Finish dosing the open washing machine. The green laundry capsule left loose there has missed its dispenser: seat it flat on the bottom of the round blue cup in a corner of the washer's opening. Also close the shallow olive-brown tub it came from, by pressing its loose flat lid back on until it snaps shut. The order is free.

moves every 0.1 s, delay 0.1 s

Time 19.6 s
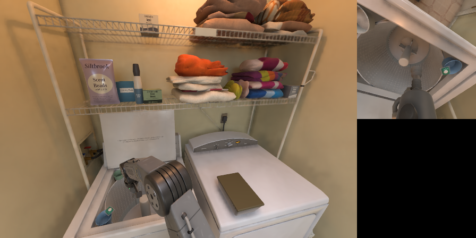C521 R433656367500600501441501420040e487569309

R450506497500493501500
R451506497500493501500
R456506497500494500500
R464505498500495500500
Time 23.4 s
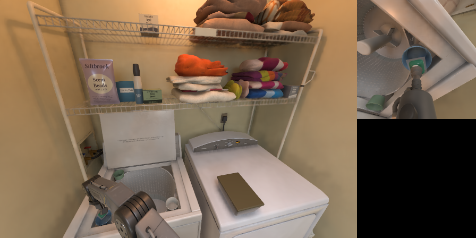C521 R393675358500600500455500411000e463602311

R501508501
R501516501
R500521501
R500522501
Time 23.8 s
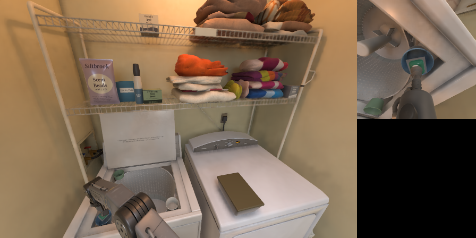C521 R393679359500600500455500411000e463604312

R500520500
R500516500
R500511500
R500507500
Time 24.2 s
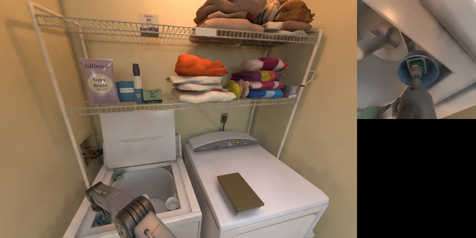C521 R393688359500600500455500411000e462609313

hold
R500503500
hold
hold
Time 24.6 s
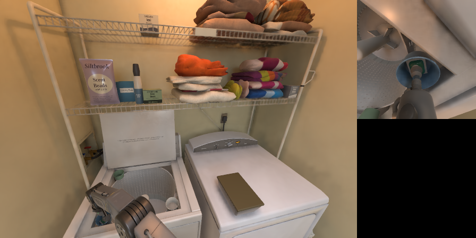C521 R393689359500600500455500411000e461610313

R500502500500500500530
hold
hold
hold
R500500500
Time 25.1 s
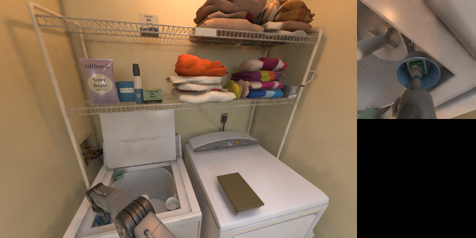C521 R393689359500600500455500411040e461610313

hold
hold
R500496500
R500489500
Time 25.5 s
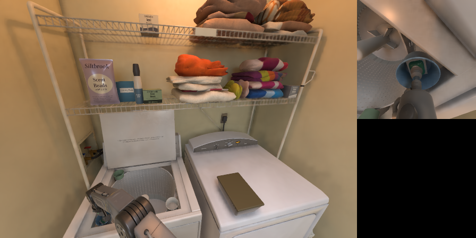C521 R393689359500600500455500411040e461610313

R500478500
R500468500
R500460500
R500457500
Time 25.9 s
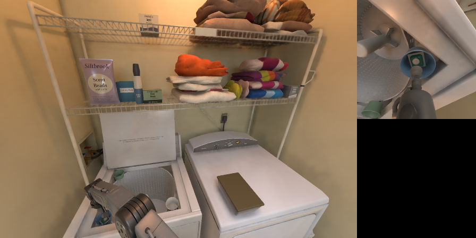C521 R393680359500600500455500411040e463605312

R500461500
R500469500
R500478500
R500486500
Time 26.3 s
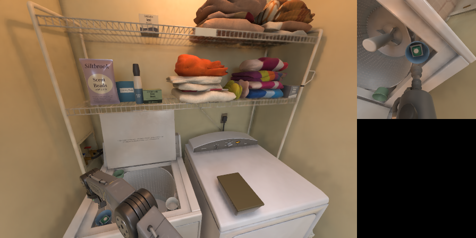C521 R393663359500600500455500411040e465597311

hold
R500499500
hold
hold
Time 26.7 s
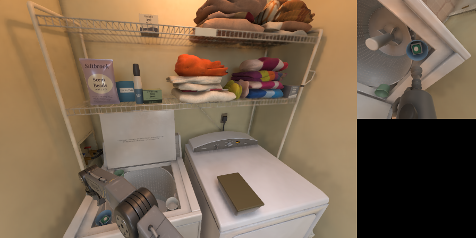C521 R393659359500600500455500411040e465596310

hold
hold
hold
hold
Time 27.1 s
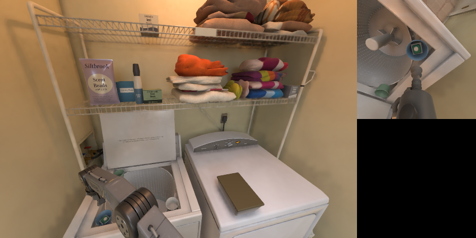C521 R393659359500600500455500411040e465596310

hold
hold
hold
hold
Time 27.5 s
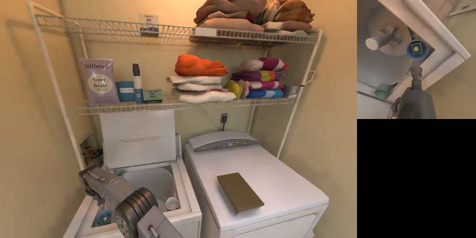C521 R393659359500600500455500411040e465596310

done
